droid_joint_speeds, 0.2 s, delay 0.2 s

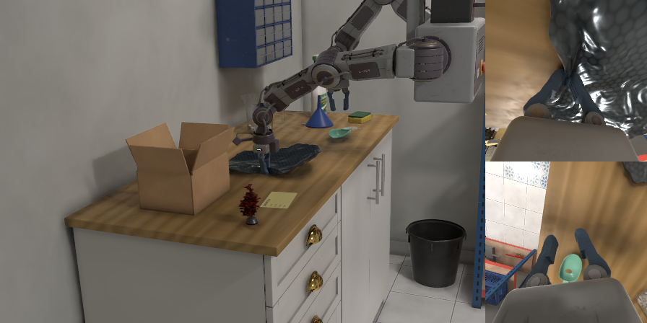R joints 136 2 -2 103 -23 -41 71, 381 -164 154, -17 30 -94, 87 49 0, 27. L joints 90 1 27 39 35 -45 -25, 522 177 16, 0 -6 -100, 3 -100 6, 5. Torso joints 588. Base. Camera -221 1909 592, 41 -87 -28, -91 -42 -5

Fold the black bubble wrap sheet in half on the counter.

[0.00, 0.00, 0.00, 0.00, 0.00, 0.00, 0.00, 0.62, 0.00, 0.00, 0.00, 0.00, 0.00, 0.00, 0.00, 0.93, 0.000, 0.000, 0.000, 0.00]
